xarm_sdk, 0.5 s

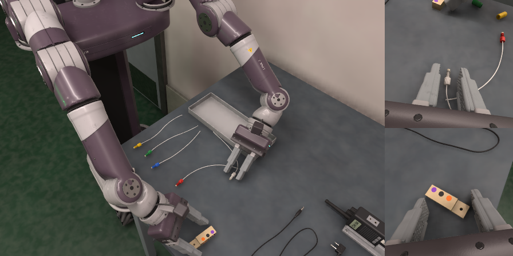R 722 -92 20, 52 48 -71, 67 -74 0, 66. L 631 91 19, 26 -74 -62, -95 -32 -1, 29. Camera 930 -256 720, -53 37 -76, 56 83 1
right.set_servo_cartesian([721.8, -92.2, 20.1, -179.7, -45.1, 42.0])
right.set_gripper_position(597)
left.set_servo_cartesian([631.1, 91.4, 18.8, -179.4, -51.7, -71.8])
left.set_gripper_position(258)

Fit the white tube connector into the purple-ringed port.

right.set_servo_cartesian([705.4, -88.1, 20.9, -179.7, -45.1, 42.1])
left.set_servo_cartesian([631.3, 91.5, 18.8, -179.4, -51.7, -71.8])
left.set_gripper_position(0)
